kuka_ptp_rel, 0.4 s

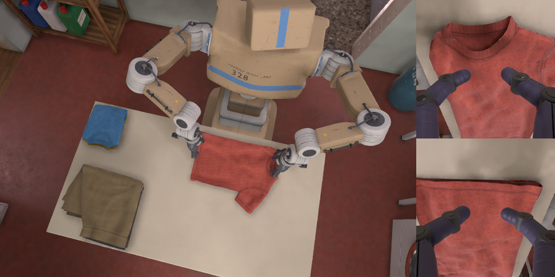R joints 116 25 -111 103 -67 20 -11, 400 -167 86, 0 14 -99, -100 0 0, 36, tips 0 -26 146, 0 26 146. L joints 116 24 -110 102 -67 20 -10, 400 159 87, 0 -14 -99, 100 0 0, 35, tips 0 26 146, 0 -26 147. Torso joints 433. Base. Camera 681 -64 1263, -27 -6 -96, -23 97 0

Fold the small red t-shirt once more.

R: GRIP(35.7)
L: GRIP(35.6)
SET_base({forward 18.6, left -0.1, turn_left 0.01})
